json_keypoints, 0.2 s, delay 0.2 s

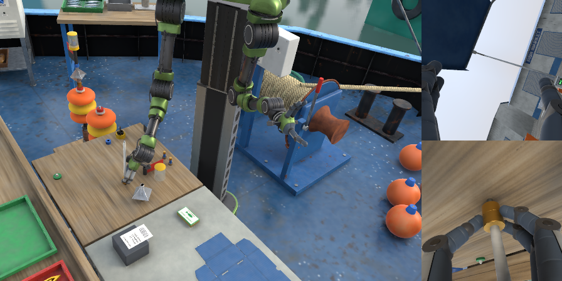R 494 -218 842, 31 -31 -90, 82 57 9, 19, tips 0 -18 145, 12 18 146, -12 17 147. L 403 524 1430, 59 55 58, 43 40 -81, 126, tips 0 75 145, 12 -74 147, -12 -74 147. Base. Camera 1544 608 2178, -73 -28 -63, -42 90 10
{"right": {"points": [456.6, -181.2, 950.1, 477.9, -229.0, 840.4, 509.4, -206.9, 843.7], "thumb": [0.0, -18.0, 144.5], "index": [11.5, 18.4, 146.3], "middle": [-11.5, 17.1, 146.6]}, "left": {"points": [332.0, 457.7, 1360.3, 434.2, 553.4, 1371.2, 371.9, 495.0, 1489.7], "thumb": [0.0, 75.2, 145.4], "index": [11.5, -74.1, 146.5], "middle": [-11.5, -74.1, 146.5]}, "base": [0.0, 0.0, 0.000]}

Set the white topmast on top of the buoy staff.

{"right": {"points": [433.9, -209.2, 984.9, 461.0, -252.7, 875.8, 480.1, -239.6, 877.8], "thumb": [0.0, 6.0, 133.5], "index": [11.5, -1.6, 138.3], "middle": [-11.5, -3.9, 137.6]}, "left": {"points": [331.9, 458.0, 1360.1, 434.2, 553.7, 1371.2, 371.7, 495.2, 1489.6]}, "base": [-0.2, 0.0, 0.000]}
